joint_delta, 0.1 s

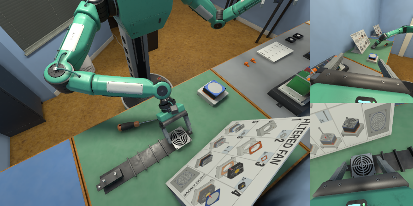R joints 74 43 -87 99 -144 63 71, 732 -213 53, 69 -2 -72, -3 -100 0, 94. L joints 23 46 28 99 -70 90 -53, 542 466 324, 52 -83 -18, -85 -48 -23, 110. Torso joints 616. Base. Camera 884 -405 630, -49 27 -83, 53 85 -4

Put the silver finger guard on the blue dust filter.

R495497499495495496502500 B500500500
